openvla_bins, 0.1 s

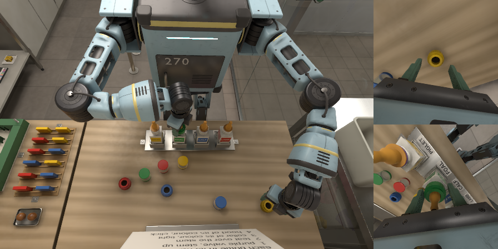R -29 13 813, -4 49 87, 47 -76 45, 58. L 328 308 762, -4 48 87, 78 56 -28, 68. Base. Camera 863, 4 -48 -88

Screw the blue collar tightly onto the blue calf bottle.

128 124 120 128 128 128 134 128 128 128 128 128 128 157 128 128 128
